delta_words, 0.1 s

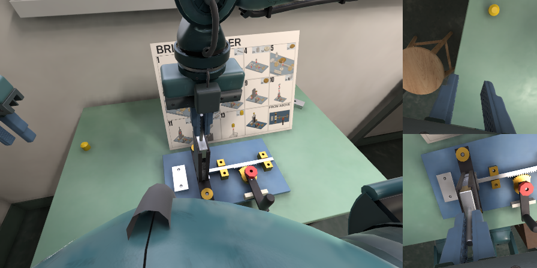R 0 244 221, -1 100 -1, 98 1 21, 7. L -371 274 223, 0 100 0, 98 0 21, 29. Base. Head -12 50. Camera 1256, 0 77 64, 100 0 0

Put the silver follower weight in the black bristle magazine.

R down 15 tipaway 0 close 7 L right 0 B500500500
